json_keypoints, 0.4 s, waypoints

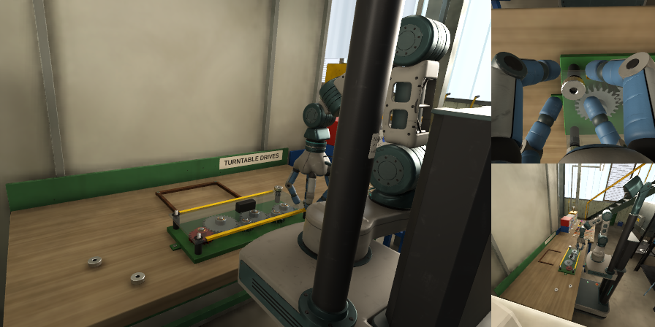R 281 -154 75, 0 0 -100, 71 70 0, 47, tips 0 -33 157, 32 0 157, 0 33 158, -33 0 158. Base. Camera -290 505 443, 77 -56 -30, -57 -82 6
{"arm": {"points": [281.4, -153.9, 194.8, 257.7, -177.0, 74.8, 305.3, -130.4, 74.9], "thumb": [0.0, -32.8, 157.5], "index": [32.4, 0.0, 157.5], "middle": [0.0, 32.8, 157.9], "ring": [-33.1, 0.0, 157.6]}, "base": [0.0, 0.0, 0.000]}

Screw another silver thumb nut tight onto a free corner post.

{"arm": {"points": [281.4, -153.2, 195.1, 285.5, -185.7, 75.2, 277.8, -121.2, 75.0], "thumb": [0.0, -30.3, 157.5], "index": [30.0, 0.0, 157.4], "middle": [0.0, 29.8, 157.9], "ring": [-30.5, 0.0, 157.7]}}
